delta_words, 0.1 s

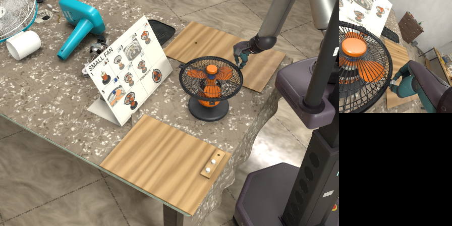R 289 1196 1378, 3 100 4, -47 -2 88, 3, tips 16 34 124, 16 59 125, 6 45 63, -10 42 56, -22 42 51. Base. Camera 1391, 0 74 68, 100 1 0

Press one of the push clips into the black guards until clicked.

R right 1 down 6 close 2t502526489i505475488m500500500r500500500l501499500 B500500500
